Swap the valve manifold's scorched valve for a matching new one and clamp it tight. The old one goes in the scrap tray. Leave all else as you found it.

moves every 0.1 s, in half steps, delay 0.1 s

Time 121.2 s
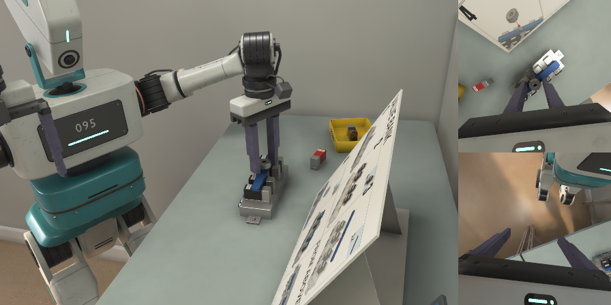C529 R403588398500600500576500565128e329538393 L511616446500600500428500431043e512572518

L500500500499382502500e497488505
L502500501500382500500
L500500500500382500500
L498500499500382500500e496488502
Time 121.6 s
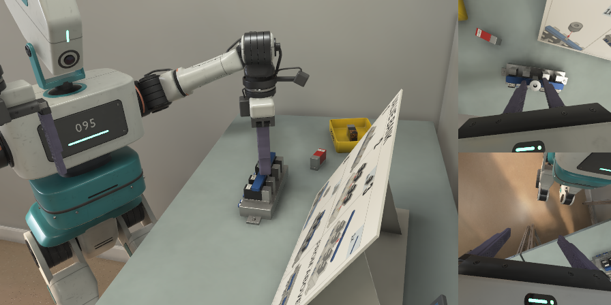C529 R403588398500600500576500565128e329538393 L511616446500600500521500402043e512569519

L500500500502382501500
L500500500502382501500
L500500500500380500500e495486504
L500500500500380500500
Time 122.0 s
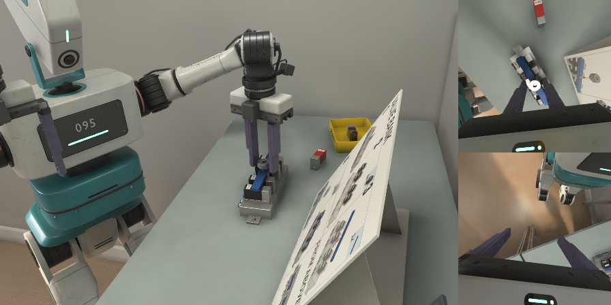C529 R403588398500600500576500565128e329538393 L511616446500600500584500445043e511567519

L500498500499382502500
L500500500499382502500e495486504
L500500500500382500500
L498500499500382500500
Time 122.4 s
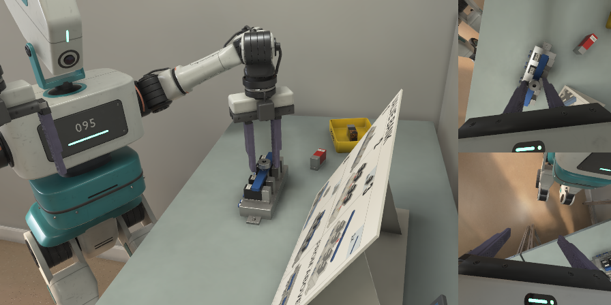C529 R403588398500600500576500565128e329538393 L511616446500600500595500531043e510564520

L500500500500382500500e493484503
L502500501499382502500
L500498500499382502500
L500500500501382503500e492484502
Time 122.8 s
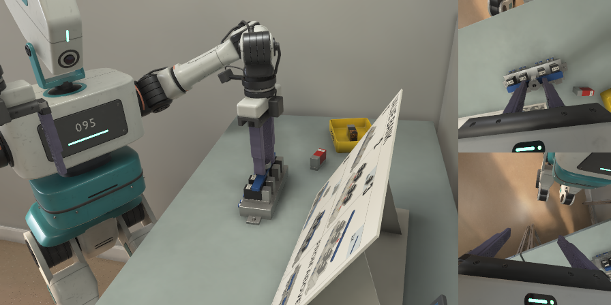C529 R403588398500600500576500565128e329538393 L511616446500600500535500594043e509561520

L500500500500382500500
L500500500500380500500
L500500500500380500500e492482502
L500500500500390500460
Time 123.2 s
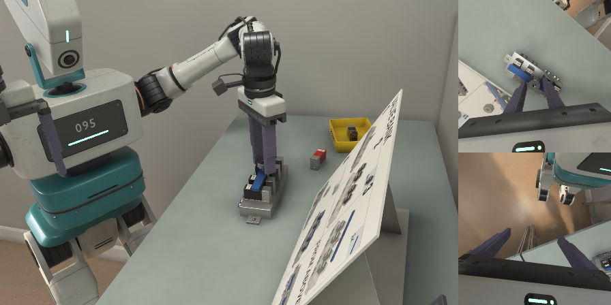C529 R402588398500600500576500565128e329538393 L511616446500600500449500586043e507558521

L498500499500432500460
L500500500499476502460
hold
L500500500500500500467
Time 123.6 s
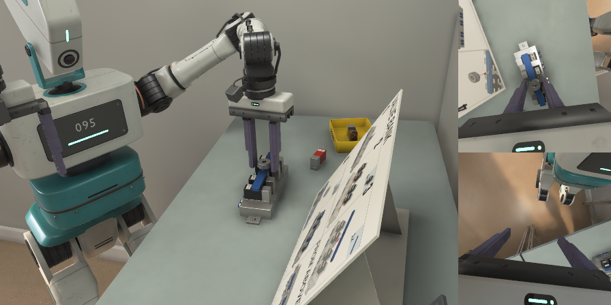C529 R403588398500600500576500565128e329538393 L511616446500600500412500548032e506556521

hold
L500500500500508500500
L500500500500550500500e502504501
L500500500500594500500
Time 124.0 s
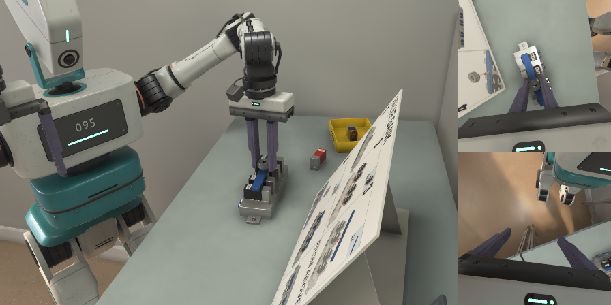C529 R403588398500600500576500565128e329538393 L511616446500600500413500550029e506556521

L500500500500614500500
L500500500498618499500e507514500
L500500500498620499500
L499500502498618499500
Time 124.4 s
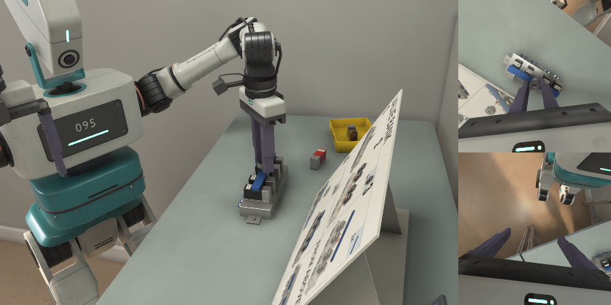C529 R403588398500600500576500565128e329538393 L511616446500600500485500599029e508560520

L499500502500618500500e506514499
L499500502500618500500
L499500502500618500500e504512501
L499500502500618500500
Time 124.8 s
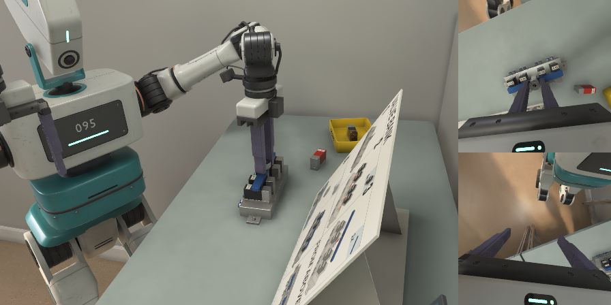C529 R403589398500600500576500565128e329538393 L511616446500600500559500581029e509563520

L501500503500618500500
L501500503500618500500e506512499
L501500503498618499500
L501500503498620499500e504510501
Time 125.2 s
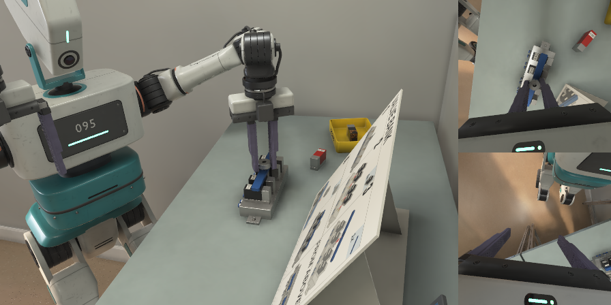C529 R403588398500600500576500565128e329538393 L511616446500600500600500494029e511566519

L501500503501620498500
L501500503501618498500
L501500503501618498500e503508499
L501500503498618499500
